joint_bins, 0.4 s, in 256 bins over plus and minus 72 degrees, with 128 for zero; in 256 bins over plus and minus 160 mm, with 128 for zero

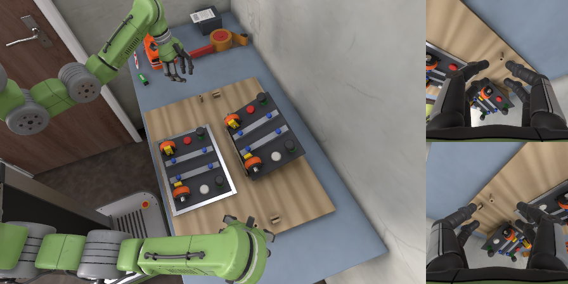R joints 24 -2 68 53 77 -146 -93, 543 -322 166, 21 23 -95, -71 70 1, 69, tips 18 -43 146, 18 42 146, -18 43 147, -18 -43 146. L joints 19 -1 74 41 70 -138 -103, 566 290 167, 19 -24 -95, 79 61 0, 27, tips 18 22 147, 18 -22 147, -18 -22 146, -18 21 147. Torso joints 689. Base. Camera 470 -411 856, 12 48 -87, 93 -37 -8

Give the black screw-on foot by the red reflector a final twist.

129 129 127 127 129 127 125 140 128 128 128 128 128 128 128 128 128 128 128 128 128 128 128 128 128 128 128 56 128 128 128 128 128 128 128 128 128 128 128 128 128 128 128 128
